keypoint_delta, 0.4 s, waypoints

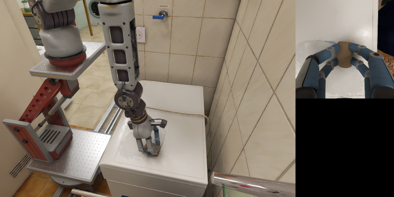R 6 565 405, 28 96 -7, -25 0 -97, 19, tips 18 -17 147, 18 18 148, -18 18 149, -18 -18 149. Camera 1397, -1 63 78, 100 2 0

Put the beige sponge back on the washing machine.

R527501537498499486505500514t500502499i500496499m500493498r500506498
